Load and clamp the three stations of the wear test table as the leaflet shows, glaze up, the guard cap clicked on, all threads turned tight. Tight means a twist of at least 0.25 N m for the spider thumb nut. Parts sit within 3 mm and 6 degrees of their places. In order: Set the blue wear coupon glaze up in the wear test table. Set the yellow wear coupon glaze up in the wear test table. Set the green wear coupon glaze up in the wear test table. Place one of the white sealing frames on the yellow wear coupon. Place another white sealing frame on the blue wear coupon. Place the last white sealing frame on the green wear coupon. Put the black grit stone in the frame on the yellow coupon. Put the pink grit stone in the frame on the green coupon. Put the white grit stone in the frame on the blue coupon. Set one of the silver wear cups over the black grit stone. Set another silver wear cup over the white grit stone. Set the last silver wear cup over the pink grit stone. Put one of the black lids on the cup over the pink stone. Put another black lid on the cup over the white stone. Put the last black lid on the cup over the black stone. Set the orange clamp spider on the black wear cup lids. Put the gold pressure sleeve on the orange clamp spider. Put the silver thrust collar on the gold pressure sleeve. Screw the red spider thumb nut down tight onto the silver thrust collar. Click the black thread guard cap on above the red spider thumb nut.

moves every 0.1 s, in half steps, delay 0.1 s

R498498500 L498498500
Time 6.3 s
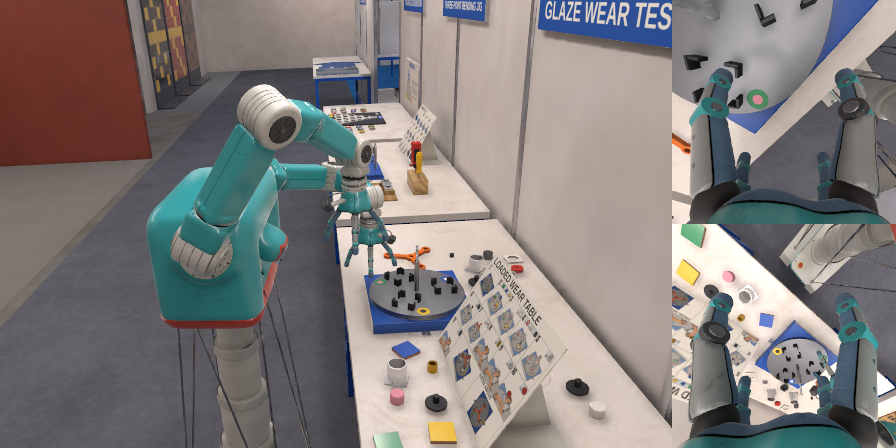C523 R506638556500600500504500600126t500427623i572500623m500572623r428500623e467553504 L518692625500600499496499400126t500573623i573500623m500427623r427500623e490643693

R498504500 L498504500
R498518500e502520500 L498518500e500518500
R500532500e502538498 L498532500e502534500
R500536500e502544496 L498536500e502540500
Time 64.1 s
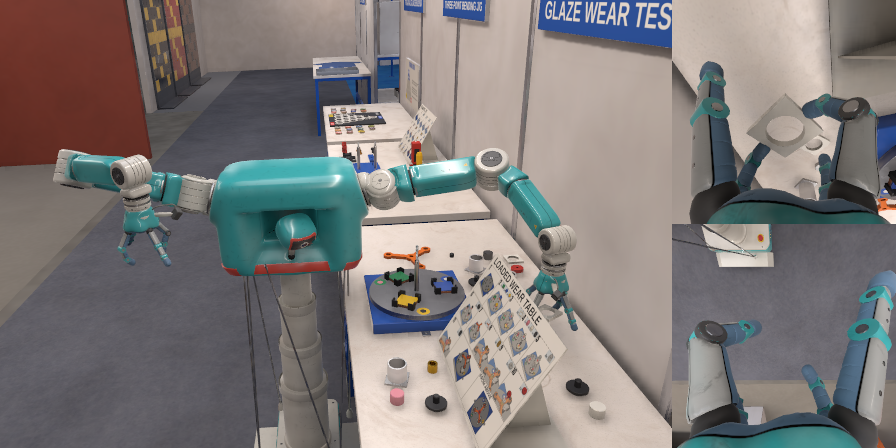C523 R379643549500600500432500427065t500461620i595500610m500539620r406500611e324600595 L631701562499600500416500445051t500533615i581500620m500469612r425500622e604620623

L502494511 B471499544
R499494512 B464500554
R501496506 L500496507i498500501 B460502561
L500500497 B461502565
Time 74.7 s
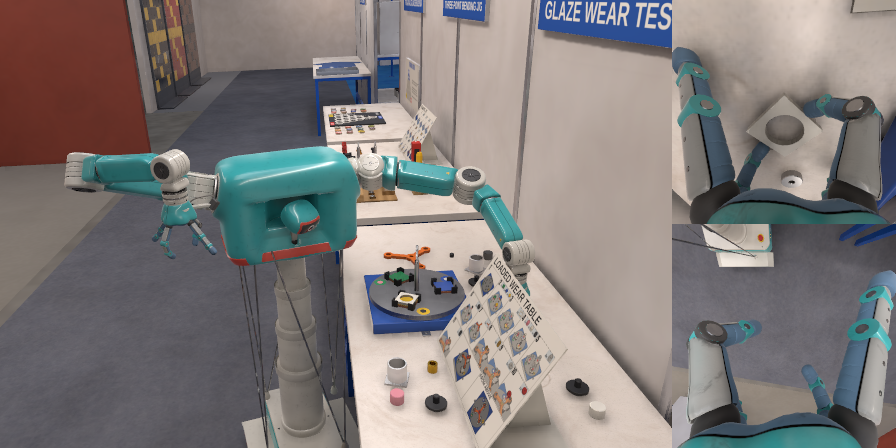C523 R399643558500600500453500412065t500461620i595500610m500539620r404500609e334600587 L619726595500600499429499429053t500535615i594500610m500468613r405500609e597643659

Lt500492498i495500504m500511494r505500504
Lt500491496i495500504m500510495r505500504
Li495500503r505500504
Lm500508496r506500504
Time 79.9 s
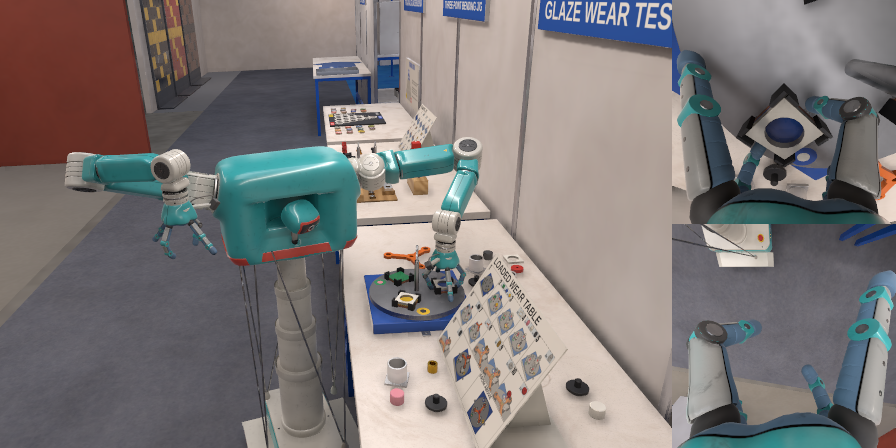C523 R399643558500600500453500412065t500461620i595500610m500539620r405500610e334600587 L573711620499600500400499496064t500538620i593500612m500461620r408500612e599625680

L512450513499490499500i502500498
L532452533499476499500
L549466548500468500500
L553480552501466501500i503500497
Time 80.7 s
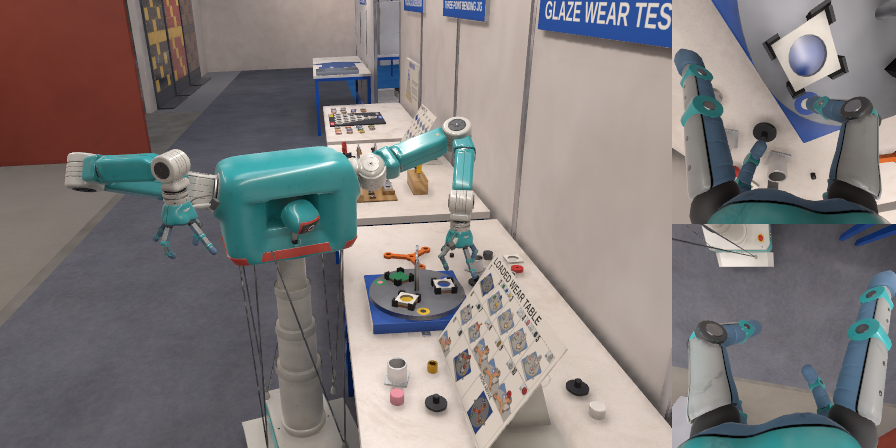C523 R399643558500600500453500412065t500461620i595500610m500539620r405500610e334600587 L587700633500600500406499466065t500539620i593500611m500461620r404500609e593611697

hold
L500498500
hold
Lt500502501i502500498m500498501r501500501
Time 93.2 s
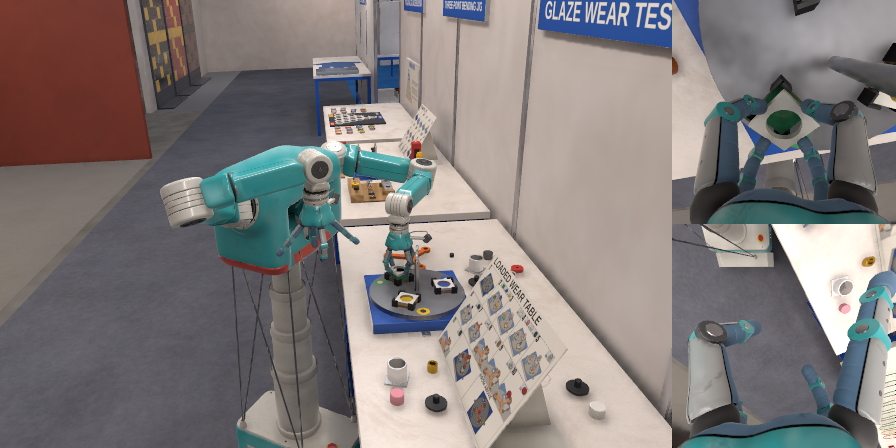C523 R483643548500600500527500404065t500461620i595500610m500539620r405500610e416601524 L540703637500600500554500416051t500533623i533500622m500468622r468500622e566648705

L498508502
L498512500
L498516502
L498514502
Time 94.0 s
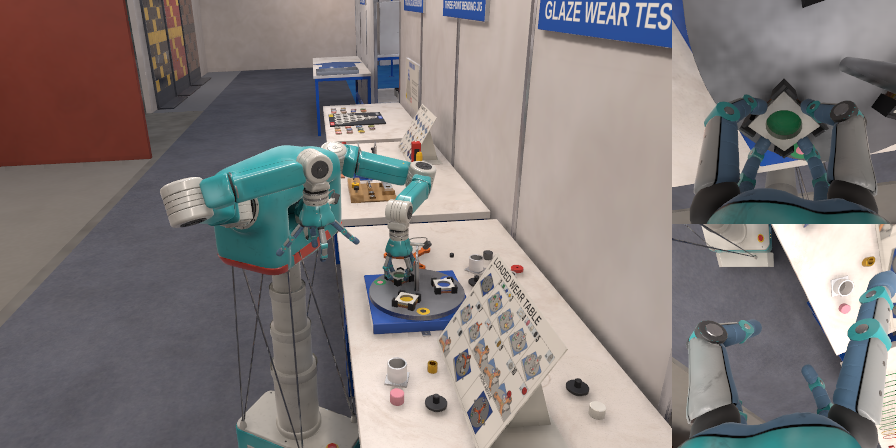C523 R483643548500600500527500404065t500461620i595500610m500539620r405500610e416601524 L540708637500600499554500416051t500533623i533500622m500468622r468500622e566651706

Lt500494498i492500498m499508498r508500498
Lt500499500i499500500m500500501r501500500
Lt500502500i501500500m500499500r499500500
Lt500503500i503500500m500498500r497500500
Lt500504500i504500500m500497500r496500500
Lt500504500i504500500m500496500r496500500
Lm500496500
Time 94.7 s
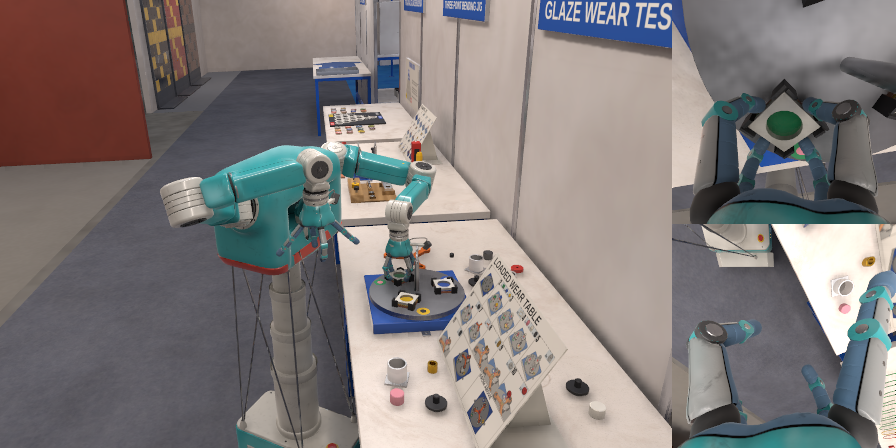C523 R483643548500600500527500404065t500461620i595500610m500539620r405500610e416601524 L540709638500600500554500416057t500536623i536500623m500466623r465500623e565651706

Lr497500500
L504484506m500498500
L516464512m500498500
L541458529t500495500i496500500m500505500r504500500
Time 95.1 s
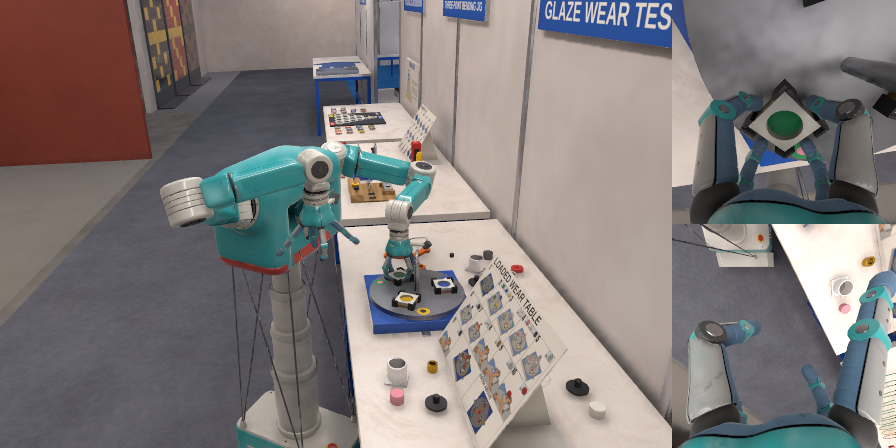C523 R483643548500600500527500404065t500461620i595500610m500539620r405500610e416601524 L541708638500600500554500416063t500539623i538500623m500462623r462500623e566650706

L573470550m500505500
L596484566502500500500i496500500
L606492575t500496500i496500500m500504500r504500500
L606498575t500499500i499500500m500501500r501500500
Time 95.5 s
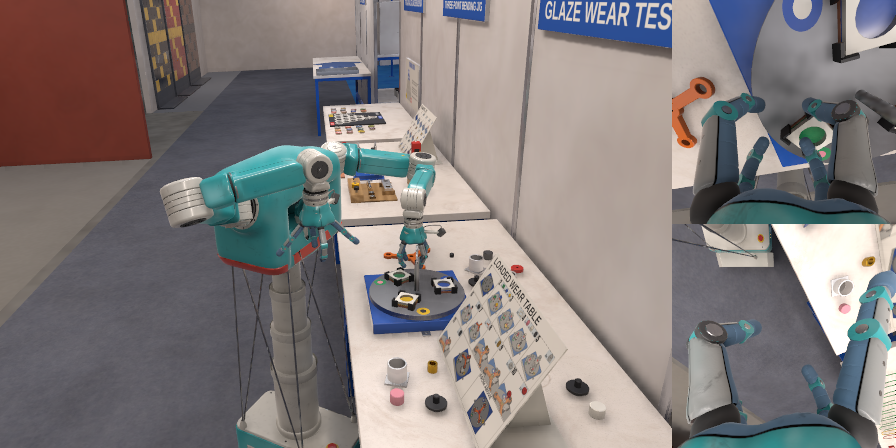C523 R483643548500600500527500404065t500461620i595500610m500539620r405500610e416601524 L555702648500600500554500416055t500534623i535500623m500466623r465500623e567644719

L606500575t500496499i494500499m500507499r506500499
L606502575t500499500i498500500m500501500r502500500
L604506575t500497499i495500499m500505499r504500499
L606508573t500501501i501500501m500499501r499500501
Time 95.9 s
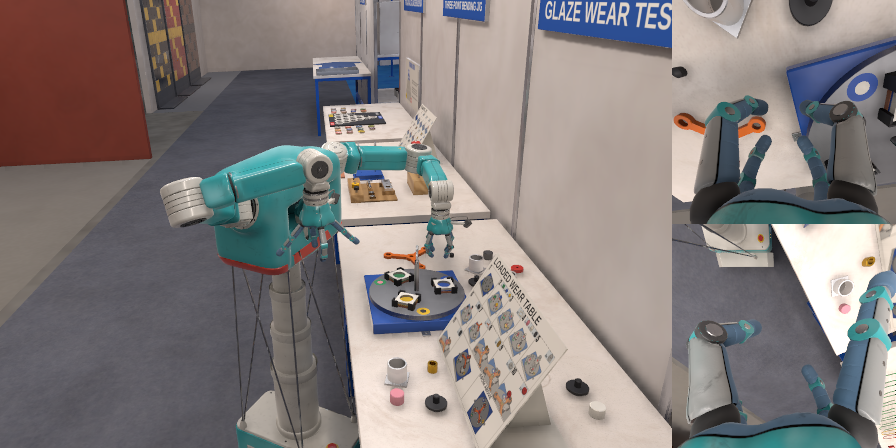C523 R483643548500600500527500404065t500461620i595500610m500539620r405500610e416601524 L579702664500600500554500416047t500531622i531500622m500470623r469500622e566641735

L606510573t500497499i495500499m500506499r505500499
L606512573500502500500t500501501i501500501m500498501r499500501
L604516573
L596518568
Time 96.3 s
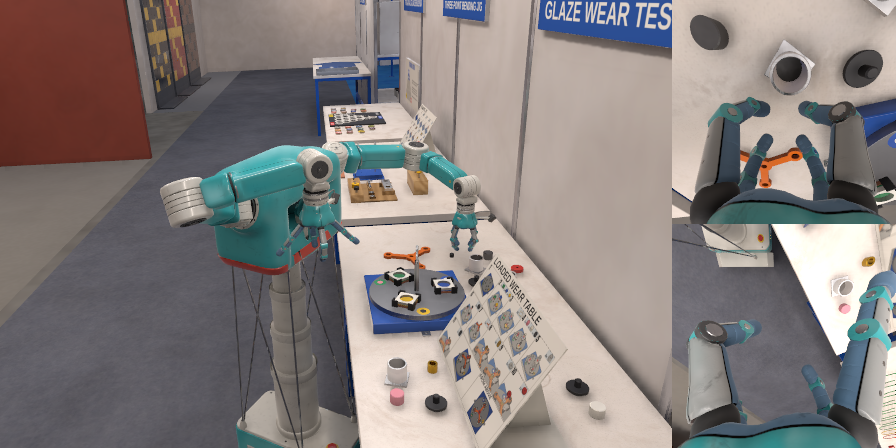C523 R483643548500600500527500404065t500461620i595500610m500539620r405500610e416601524 L603705680500600500554500416044t500530622i529500622m500473623r471500622e564641741

L587520560m500498500
L573520550i501500500
L553518535
L529512523
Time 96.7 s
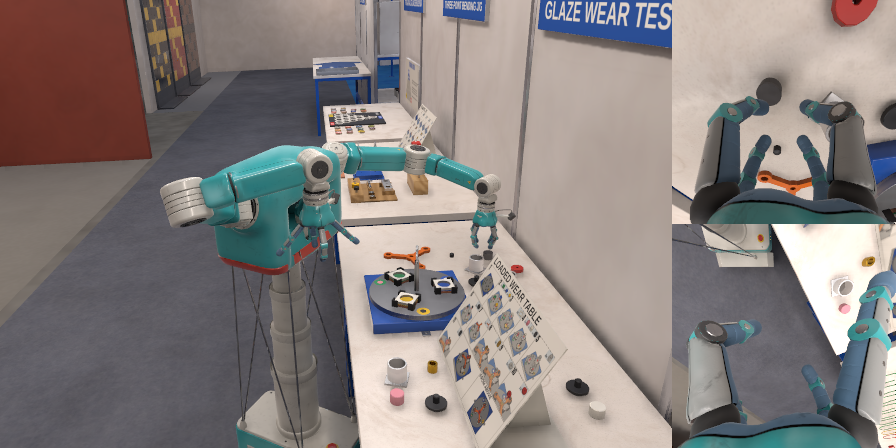C523 R483643548500600500527500404065t500461620i595500610m500539620r405500610e416601524 L622710693500600500554500416049t500532623i531500623m500469623r469500623e565644736

L512504510
hold
hold
hold
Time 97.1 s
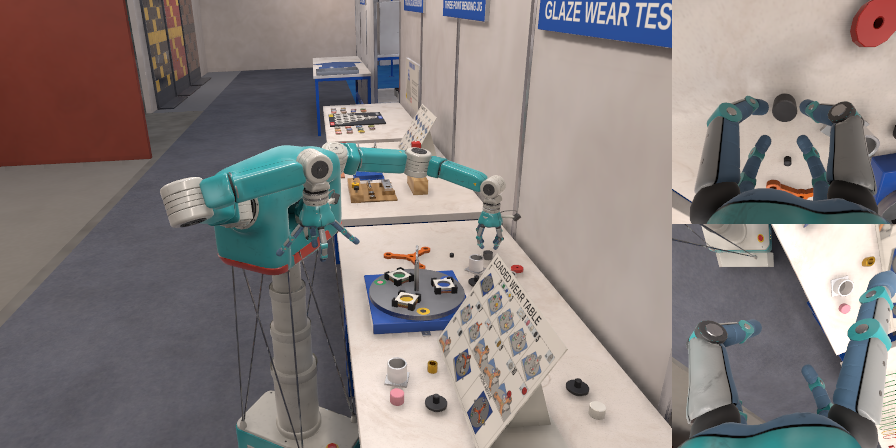C523 R483643548500600500527500404065t500461620i595500610m500539620r405500610e416601524 L626712696500600500553500415049t500532623i531500623m500469623r469500623e566645734

hold
L498516500
L500532500
L500534500
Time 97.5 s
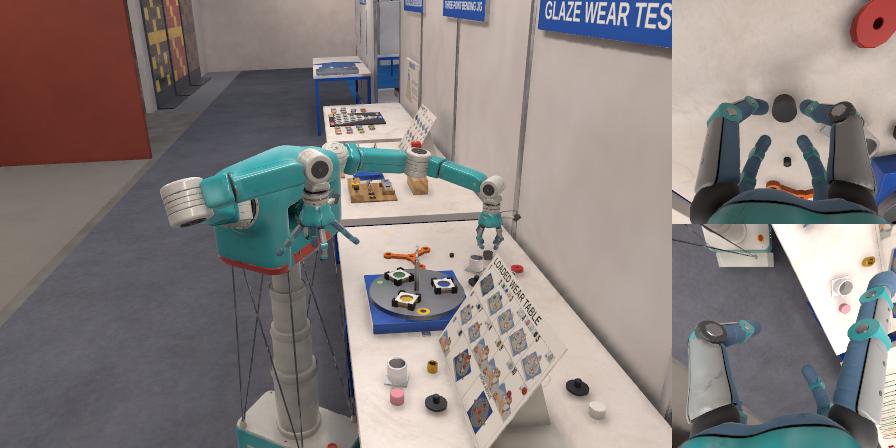C523 R483643548500600500527500404065t500461620i595500610m500539620r405500610e416601524 L626713695501600500553500416049t500532623i531500623m500469623r469500623e566646734

L498526502
L498518502
L498512502t500495500i496500500m500504500r504500500
L498508500i495500500m500505500r505500500
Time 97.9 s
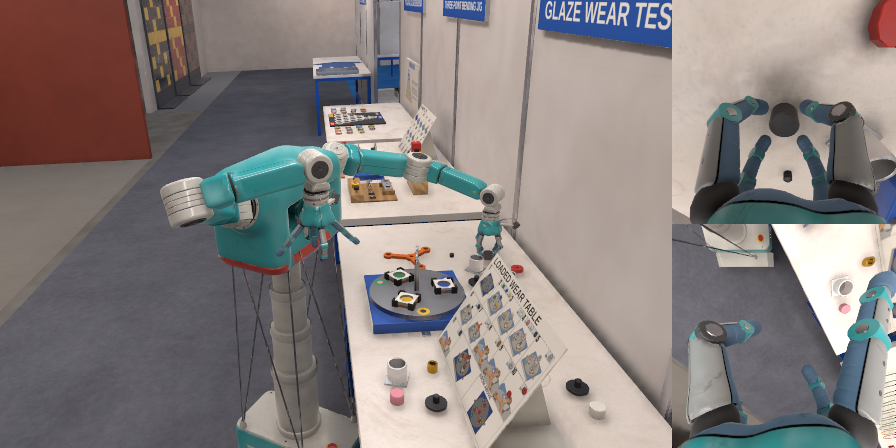C523 R483643548500600500527500404065t500461620i595500610m500539620r405500610e416601524 L627720696500600500553500416049t500532623i531500623m500469623r469500623e565649732

L498506500t500497500i498500500m500502500r502500500
Lt500495498i492500498m500507498r508500498
Lt500499500i498500500m500502500r502500500
Lt500495498i493500498m500507498r507500498
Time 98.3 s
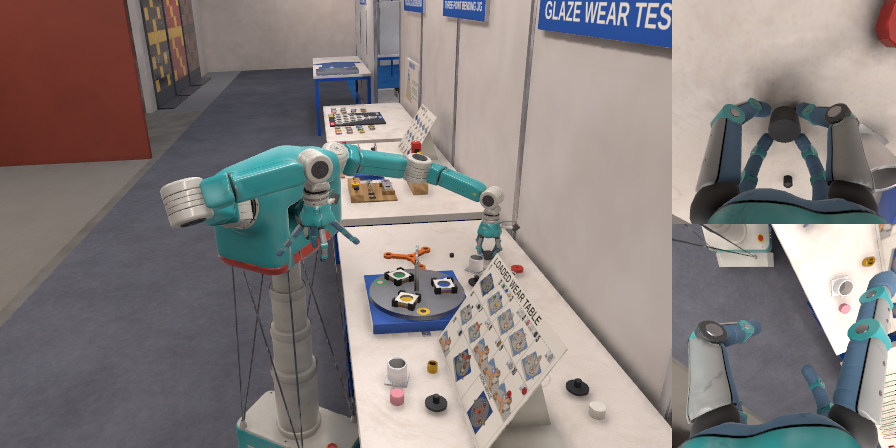C523 R483643548500600500527500404065t500461620i595500610m500539620r405500610e416601524 L626721696500600500553500416040t500526623i527500623m500473623r473500623e565650731

Lt500499501i499500501m500501501r501500501
Lt500497501i497500501m500503501r503500501
L500496500t500497501i502500501m500502501r498500501
Lt500495500m500504500
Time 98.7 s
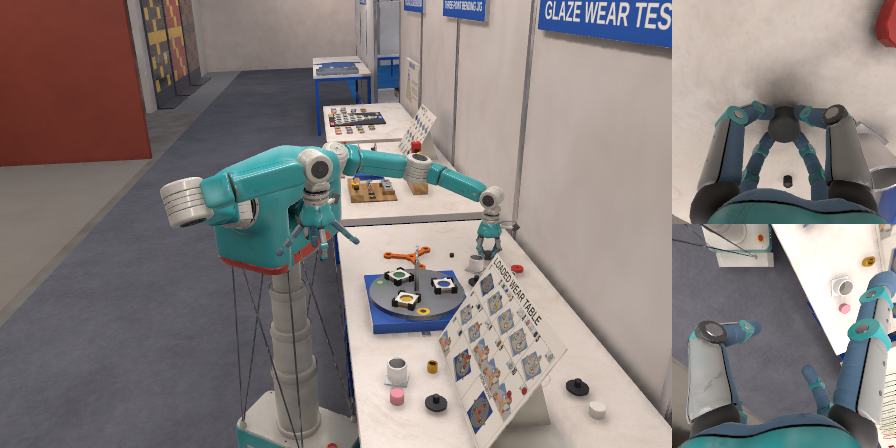C523 R483643548500600500527500404065t500461620i595500610m500539620r405500610e416601524 L626721696501600500553500415033t500524623i523500623m500477623r477500623e565650731

Lt500495498i491500497m500508497r509500497
Lt500489494i481500492m500517491r519500492
Lt500484491i475500487m500524486r525500487
Li478500488r522500488
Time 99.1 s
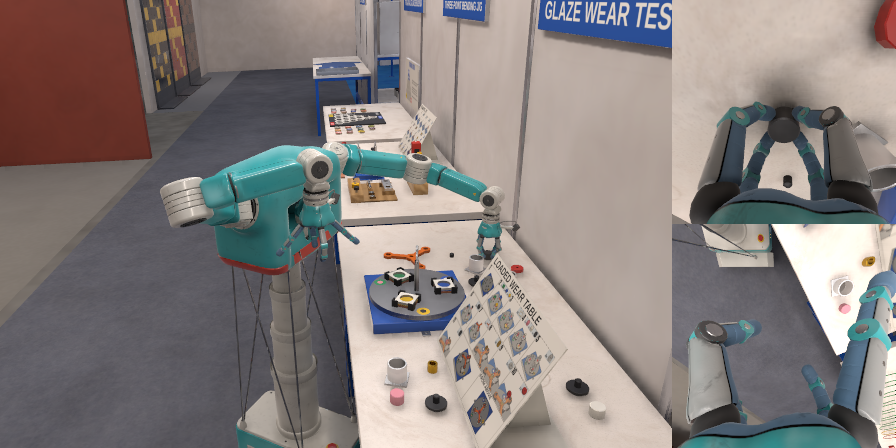C523 R483643548500600500527500404065t500461620i595500610m500539620r405500610e416601524 L627721695501600500553500415029t500521623i521500623m500479623r479500622e565650731

Lm500523488
hold
hold
hold
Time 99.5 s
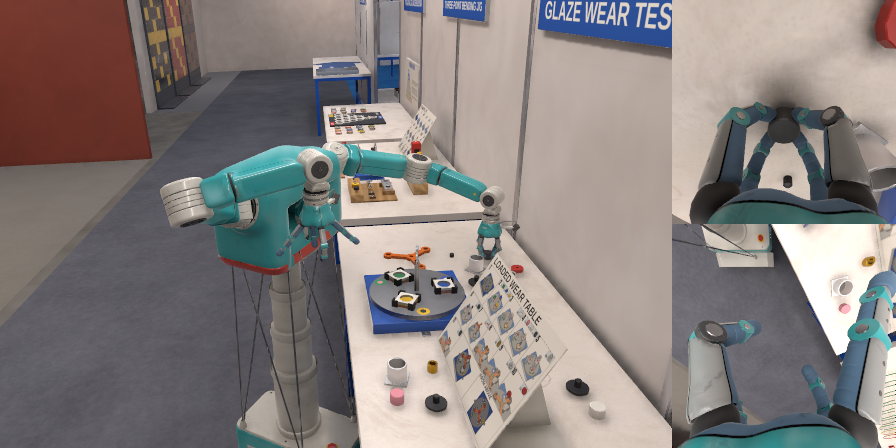C523 R483643548500600500527500404065t500461620i595500610m500539620r405500610e416601524 L627721695501600500553500415027t500520622i521500622m500479622r480500622e565650731

hold
L496496500
hold
hold
